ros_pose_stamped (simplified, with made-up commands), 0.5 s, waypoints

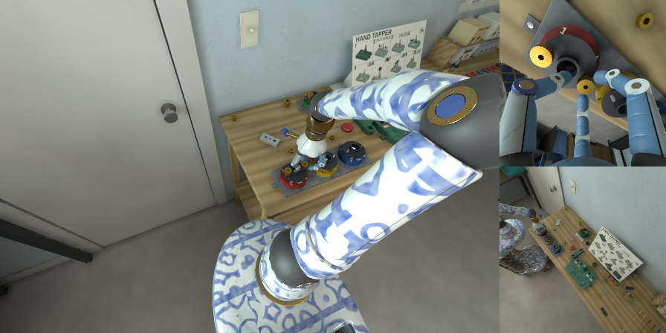R 332 -211 82, 0 -1 -100, 17 -98 1, 35, tips 0 -25 147, 22 13 147, -22 12 147. Base. Head -22 55. Camera 7 124 676, 53 -21 -82, -37 -93 0
pose: {position: {x: 0.3317, y: -0.2111, z: 0.0820}, orientation: {x: 0.996, y: 0.087, z: 0.002, w: 0.005}}
gripper: {position: 0.0347}
thumb: {thumb_x: 0.0000, thumb_y: -0.0254, thumb_z: 0.1466}
index: {index_x: 0.0222, index_y: 0.0128, index_z: 0.1467}
middle: {middle_x: -0.0217, middle_y: 0.0124, middle_z: 0.1467}
base: {forward: 0.0000, left: 0.0000, turn_left: 0.000}
head: {pan: -0.382, tilt: 0.960}

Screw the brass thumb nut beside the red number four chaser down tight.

pose: {position: {x: 0.3304, y: -0.2139, z: 0.0819}, orientation: {x: 0.794, y: 0.608, z: 0.000, w: 0.005}}
gripper: {position: 0.0346}
thumb: {thumb_x: 0.0000, thumb_y: -0.0258, thumb_z: 0.1465}
index: {index_x: 0.0220, index_y: 0.0125, index_z: 0.1465}
middle: {middle_x: -0.0218, middle_y: 0.0124, middle_z: 0.1467}
